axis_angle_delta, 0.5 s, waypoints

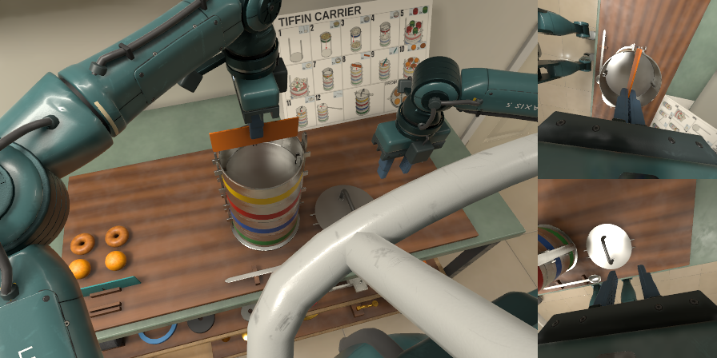R 415 -254 194, 1 0 -100, -11 -99 0, 36. L 484 -3 337, -1 0 -100, 99 -11 -1, 1. Base. Camera 129 99 748, 52 -18 -83, -35 -94 -2

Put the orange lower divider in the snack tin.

right position: 0.0 0.0 0.0
left position: 0.8 -1.1 -0.2; rotation: -0.68 -0.31 -0.66 0.7; gripper: 0.0
base: 0.0 0.0 0.0
